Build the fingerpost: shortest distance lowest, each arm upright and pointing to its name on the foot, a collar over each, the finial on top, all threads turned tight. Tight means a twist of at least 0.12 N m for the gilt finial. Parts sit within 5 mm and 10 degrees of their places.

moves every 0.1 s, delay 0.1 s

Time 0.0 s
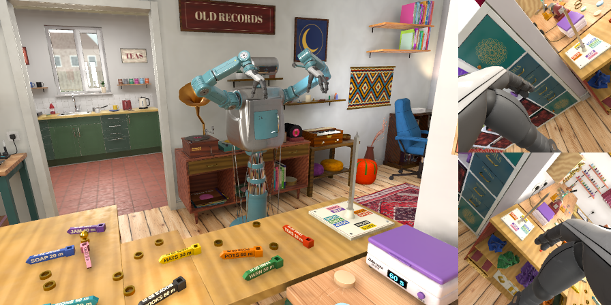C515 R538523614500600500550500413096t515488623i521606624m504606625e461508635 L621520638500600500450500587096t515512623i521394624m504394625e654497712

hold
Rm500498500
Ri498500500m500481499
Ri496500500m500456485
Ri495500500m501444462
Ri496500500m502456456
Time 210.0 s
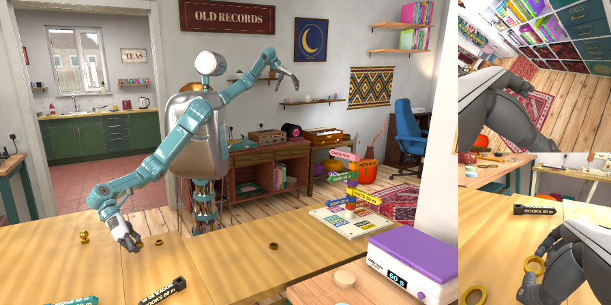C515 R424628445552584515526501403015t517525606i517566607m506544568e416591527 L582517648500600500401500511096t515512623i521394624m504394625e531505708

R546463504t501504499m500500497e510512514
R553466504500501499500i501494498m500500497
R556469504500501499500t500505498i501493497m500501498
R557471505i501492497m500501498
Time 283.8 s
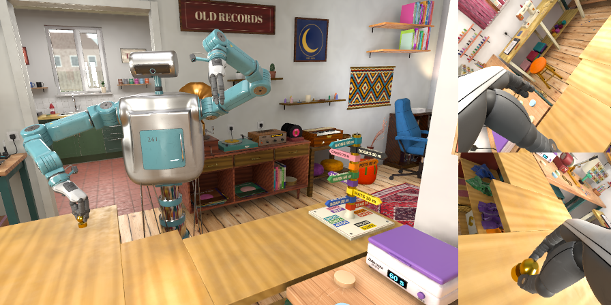C515 R366608466500600500589500455013t516526624i516565625m507544569e297551526 L489517484500600500485500599096t515512623i521394624m504394625e533505550

R523443486500485500500i501488497m500500497
R526443486500484500500
R527444486500483500500m500500497
R528445486500482500500
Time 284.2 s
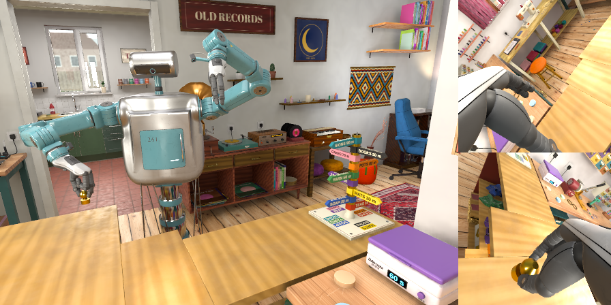C515 R377584460500600500597500475013t516527624i515565625m507544566e307545514 L489517484500600500485500599096t515512623i521394624m504394625e533505550

R530445487500481500500
R531445490500480500500m500501498e541471469
R531445493500480500500e544467473
R529444498500480501500
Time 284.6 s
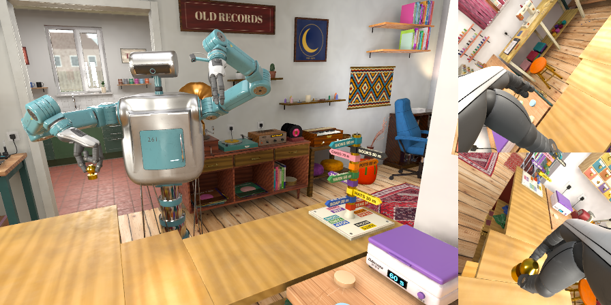C515 R390560456500600500600500504013t516527624i515565625m507544563e325533502 L489517484500600500485500599096t515512623i521394624m504394625e533505550

R528445503500480501500
R525448507500482500500
R521455508500485500500
R515467507500489500500
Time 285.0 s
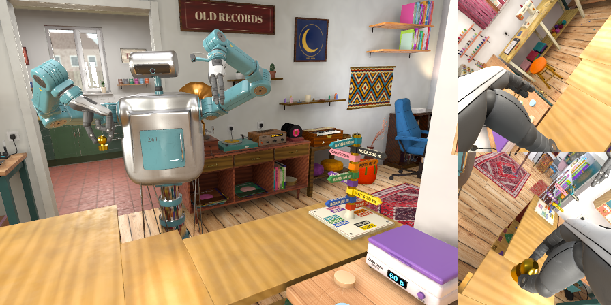C515 R401537458500600500595500532013t516527624i515565625m507545563e345520497 L489517484500600500485500599096t515512623i521394624m504394625e533505550

R509480504500493500500
R504491502
hold
hold
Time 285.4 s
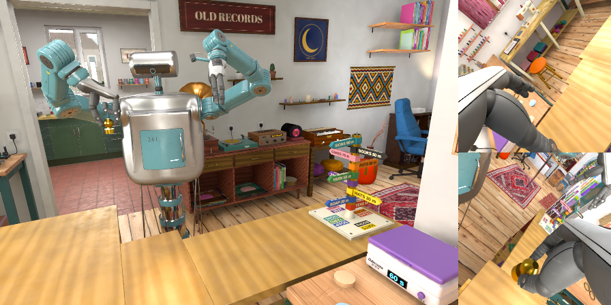C515 R404529460500600500592500540013t516527624i515565625m507545563e350516498 L489517484500600500485500599096t515512623i521394624m504394625e533505550

hold
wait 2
R500500499
hold
hold
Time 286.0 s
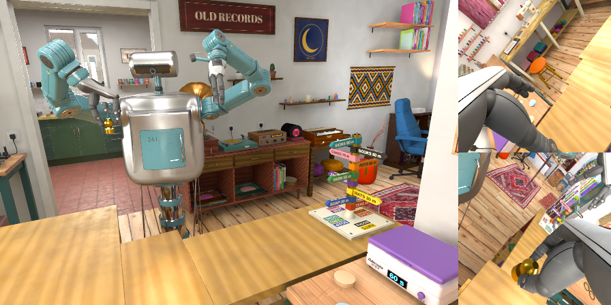C515 R404529460500600500592500540013t516527624i515565625m507545563e350516498 L489517484500600500485500599096t515512623i521394624m504394625e533505550

R501500500
hold
hold
B501502502
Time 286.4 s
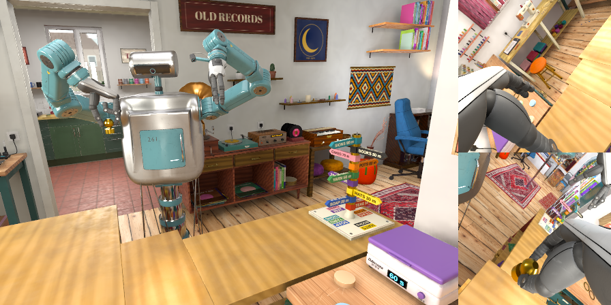C515 R405530460500600500592500540013t516527624i515565625m507545563e350516498 L489517484500600500485500599096t515512623i521394624m504394625e533505550

B504507507
B508514515
B512522524
B516530532
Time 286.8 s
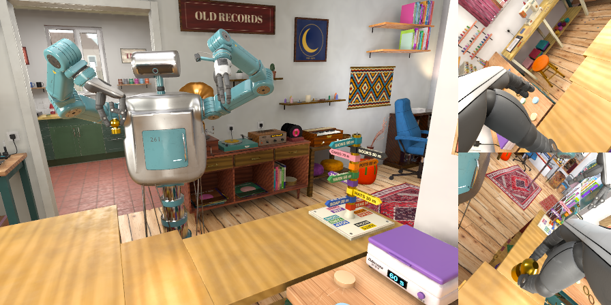C515 R416529457500600500590500544013t516527624i515565625m507545563e360516493 L499516485500600500480500598096t515512623i521394624m504394625e541505553

B519537538
B522543544
B525548550
B527552554
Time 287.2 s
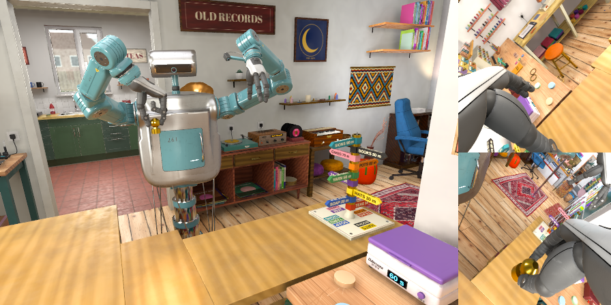C515 R454530453500600500583500555013t516527624i515565625m507545563e394516480 L532517491500600500467500595096t515512623i521394624m504394625e565505564

B528555558
B529558561
B529561563
B530562564
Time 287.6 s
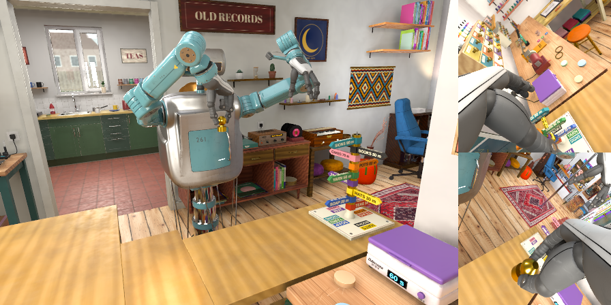C515 R507530455500600500572500570013t516527624i515565625m507545563e443516471 L577517507500600500450500587096t515512623i521394624m504394625e595505585

B530561564
B530560563
B529558560
B527555557
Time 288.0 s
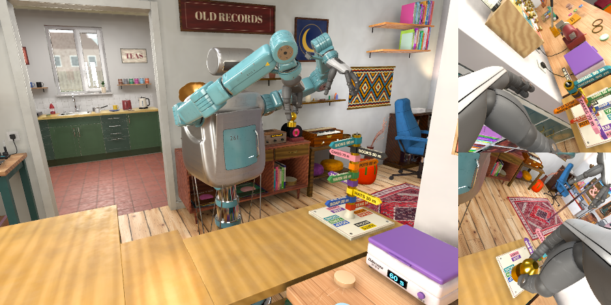C515 R561530467500600500557500582013t516527624i515565625m507545563e495516470 L619517533500600500435500576096t515512623i521394624m504394625e622505612

B525550553
B523545548
B521540542
B518534535
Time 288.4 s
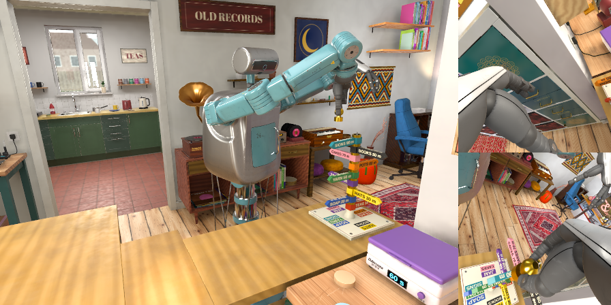C515 R600530485499600500543500590013t516527624i515565625m507545563e534515477 L648517558500600500424500565096t515512623i521394624m504394625e639505636

B514526528
B510519521
B506512513
hold
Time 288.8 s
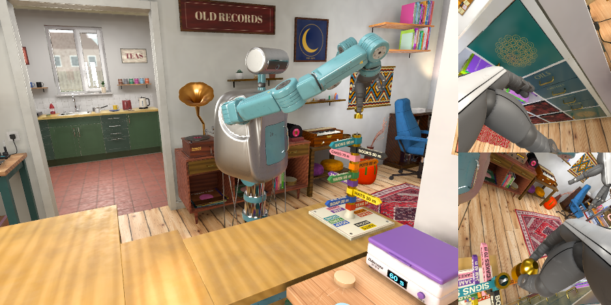C515 R617530494499600500537500593013t516527624i515565625m507545563e552515483 L660517571500600500420500560096t515512623i521394624m504394625e645505648

hold
hold
hold
hold
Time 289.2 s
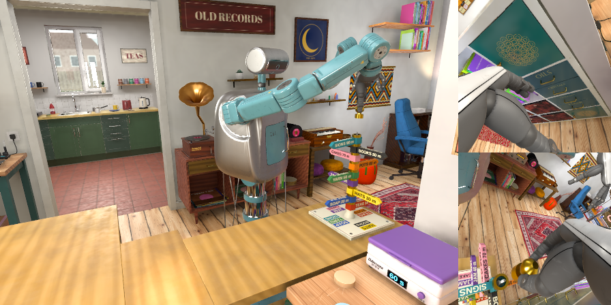C515 R616529494500600500537500593013t516527624i515565625m507545563e551516482 L659517570500600500420500560096t515512623i521394624m504394625e645505648

hold
hold
hold
R499505499
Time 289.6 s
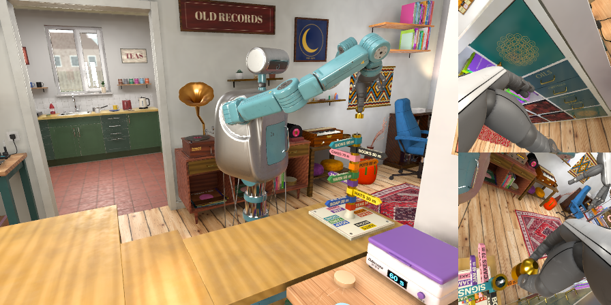C515 R617530494500600500537500593013t516527624i515565625m507545563e551516482 L659517570500600500420500559096t515512623i521394624m504394625e645505648

R499511499
R498516498
R497518498
R498518499
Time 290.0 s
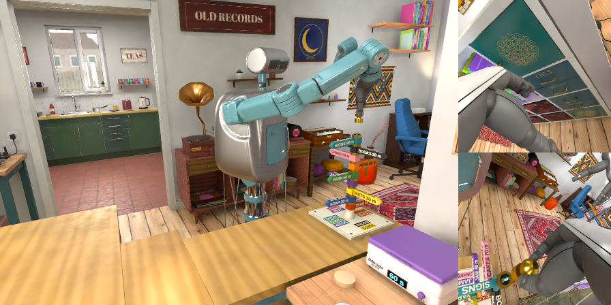C515 R616536493500600500537500593013t516527624i515565625m507545563e549520479 L659517570500600500420500559096t515512623i521394624m504394625e645505648

R499515499
R500511500
R500506500t500512497i502487496
R500503500
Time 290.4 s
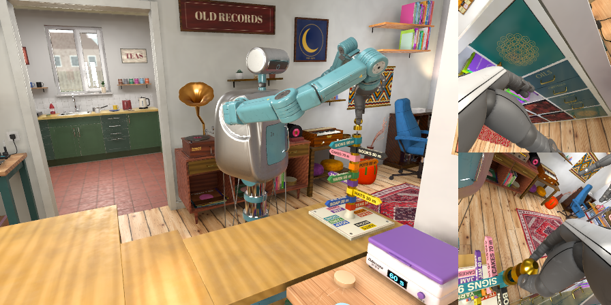C515 R616541493500600500537500593013t516527624i515565625m507545563e548524478 L659517570500600500420500559096t515512623i521394624m504394625e645505648

hold
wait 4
R499499500
hold
hold
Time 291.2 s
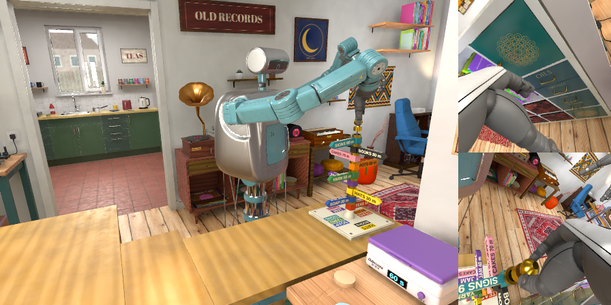C515 R616541493500600500537500593013t515527624i515565625m507545563e548524478 L659517570500600500420500559096t515512623i521394624m504394625e645505648

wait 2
R501501501
hold
R500501501
R500502500
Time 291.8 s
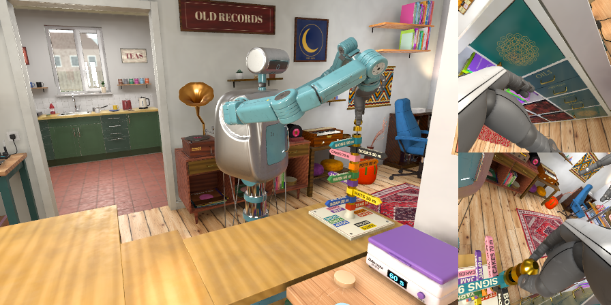C515 R616541494500600500537500593013t515527624i515565625m507545563e548524478 L659517570500600500420500559096t515512623i521394624m504394625e645505648

R500502500500500499500
R500502500
R500503500
R500503500
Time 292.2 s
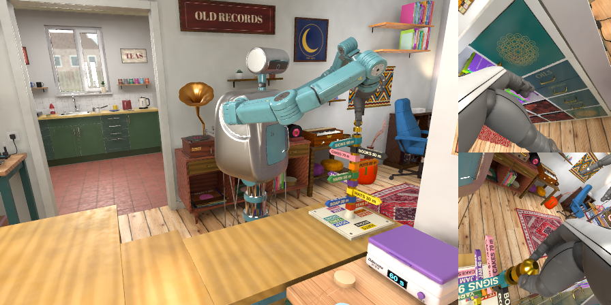C515 R616542494501600500537500593013t515527624i515565625m507545563e547525477 L659517570500600500420500559096t515512623i521394624m504394625e645505648

R500503500
R500503500
R500503500
R500502500
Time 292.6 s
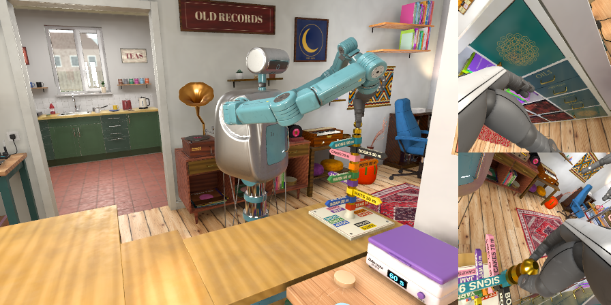C515 R616544493501600500537500593013t515527624i515565625m507545563e547526477 L659517570500600500420500559096t515512623i521394624m504394625e645505648

R500501500
R500502500
hold
R500500500
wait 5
R500500500500512500500t502515496i502485495
R500500500500525500500t503522493i503479492
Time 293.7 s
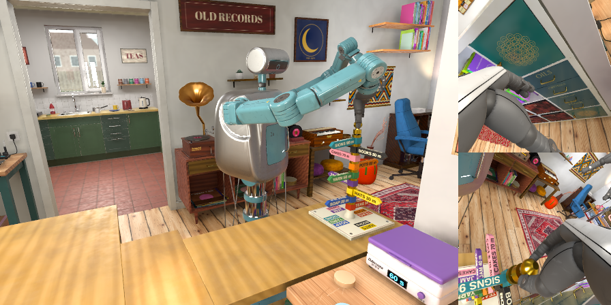C515 R616544494500600500539500592013t515526624i516564625m507545563e546527476 L659517570500600500420500559096t515512623i521394624m504394625e645505648

R499500500500538500500t503523493i503478492
R499500500500547500500
R499500500501552500500
R499500500501553500500e474490492
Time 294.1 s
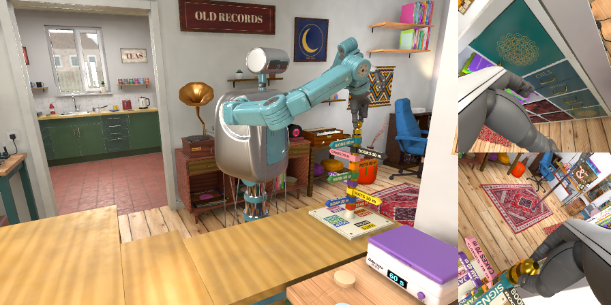C515 R616544493500600499584501554013t515527624i515564625m507545563e533528469 L659517570500600500420500559096t515512623i521394624m504394625e645505648

R499500500500553500500
R499500501500552500500
R499500501500552500500
R499500501500553500500
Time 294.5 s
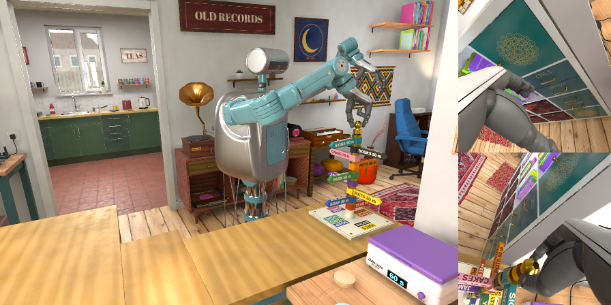C515 R616544493500600500598500481012t515528624i515565625m507545563e531521469 L659517570500600500420500559096t515512623i521394624m504394625e645505648

R500500501500553500500e526479515
R500500501500553500500e529473520
R500500502499553501500e529463527
R500500502499553501500e528456535
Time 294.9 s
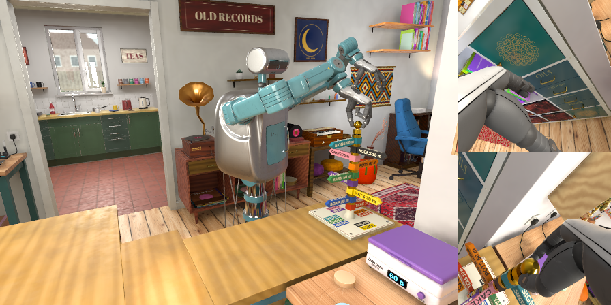C515 R616544493501600501556500417012t515528624i515565625m507545563e542510478 L659516570500600500420500559096t515512623i521394624m504394625e645505648

R500500502500553501500e528456542
R499500501500552501500t502516495i503483494e528463545
R499500501499544501500t501506499i501494499e525474541
R500500502499531500500t500499500i500501500e518485531
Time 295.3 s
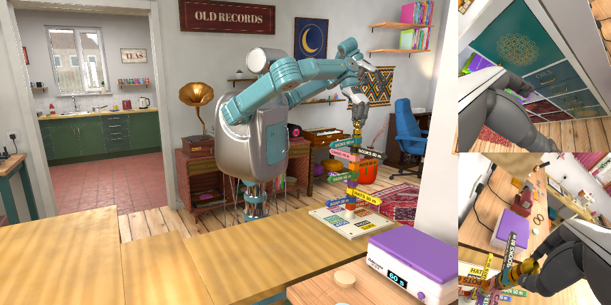C515 R616544493500600500485501401012t516528624i515565625m507545563e552494495 L659517570500600500420500559096t515512623i521394624m504394625e645505648

R500500501500506500500i500501500e503488514
R500500500500482500500t499498500i500501500
R499499500500464500500t499497500i500501500
R499499500500454500500t499495500i500503500e466496475
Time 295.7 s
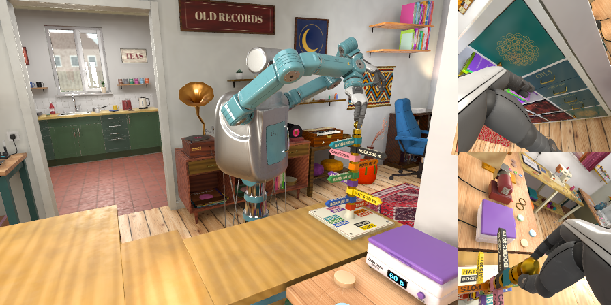C515 R616544493501600500486500401016t515526624i515568625m507545563e548491495 L659517570500600500420500559096t515512623i521394624m504394625e645505648

R500499500500449500500t500496500i500503500
R500499500500448500500m500500502
R500500500500448500500m500499506
R500500499500448500500m500498507
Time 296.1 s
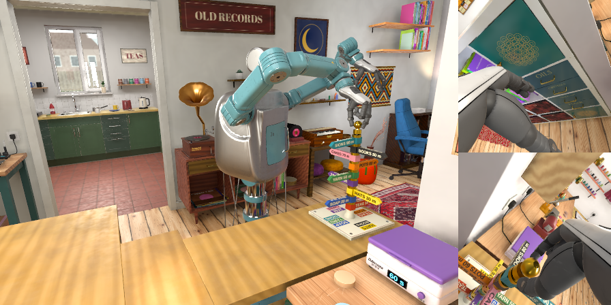C515 R616544494500600500558500418021t515522624i515571625m507545564e532494481 L659517570500600500420500559096t515512623i521394624m504394625e645505648

R500500499500449500500m500499507
R500500499500449500500m500500506e477525480
R500500500500448500500
R500500500500448500500
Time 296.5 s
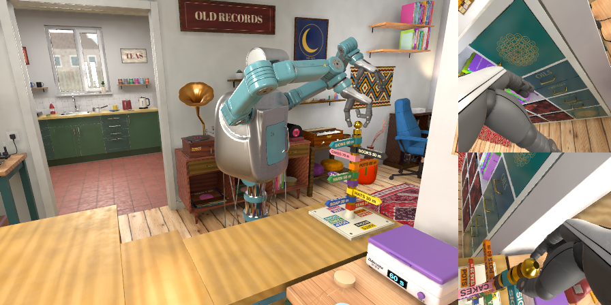C515 R616543494500600500598500481021t515522624i515572625m507543572e523505472 L659517570500600500420500559096t515512623i521394624m504394625e645505648

R500500499500448500500
R501500498500448500500m500500501
R501500499500447500500e529518503
R500501501500447500500
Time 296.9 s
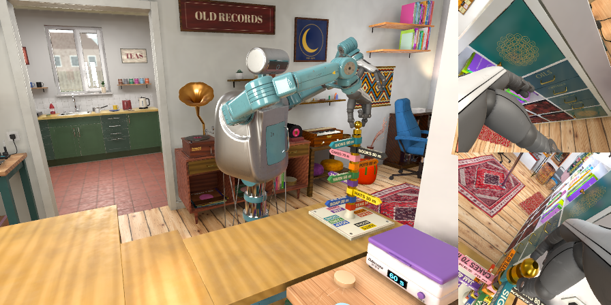C515 R616543493500600500584500554021t515522624i515572625m507543574e531515470 L659517570500600500420500559096t515512623i521394624m504394625e645505648

R500500501499448500500
R500501500499449500500t500502500i500497500
R501500500499457500500t500504500i500494500
R500500501499468500500
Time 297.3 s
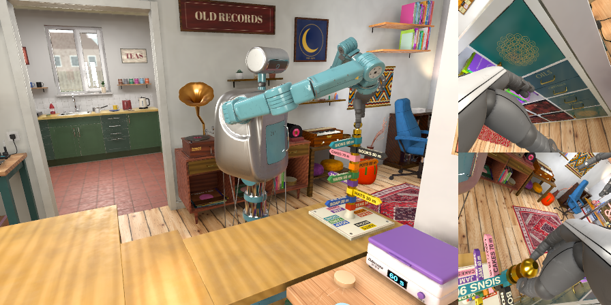C515 R616543493501600501525499597019t515523624i515570626m507543574e549518480 L659517570500600500420500559096t515512623i521394624m504394625e645505648

R499500500499482500500t500504500i500494500
Rt500499500i501494500
Rt500501500i501497499
R500500500t501508498i502489497m500500499
